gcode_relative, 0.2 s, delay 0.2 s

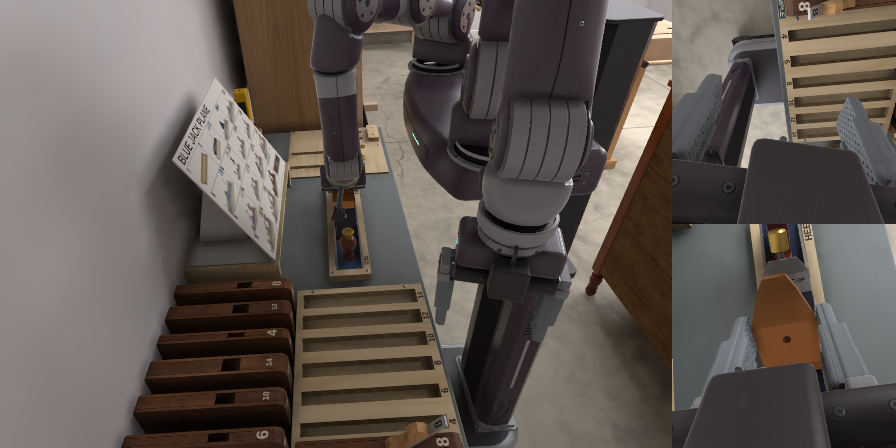R 281 -105 150, 0 -71 -70, -100 -1 1, 50. L 131 445 322, 0 -1 -100, 96 -28 0, 94. Base. Camera 296 759 716, 1 -79 -62, -100 3 -5

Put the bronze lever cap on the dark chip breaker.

T1 G91 G1 X-0.4 Y0.3 Z-22.9 A0.0 B0.0 C0.0 S39.7
T2 G91 G1 X0.1 Y-0.4 Z0.1
